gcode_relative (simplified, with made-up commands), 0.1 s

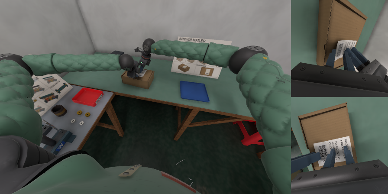R 815 209 95, 4 30 -95, 99 -12 1, 27. L 742 222 106, 62 -8 -78, 77 -9 63, 24. Base. Camera 139 21 546, 65 15 -75, 22 -98 0

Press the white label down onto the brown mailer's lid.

T1 G91 G1 X0.0 Y-0.3 Z0.1 A0.0 B0.0 C0.0 S27.7
T2 G91 G1 X-7.1 Y12.4 Z9.1 A0.1 B2.3 C0.0 S23.9
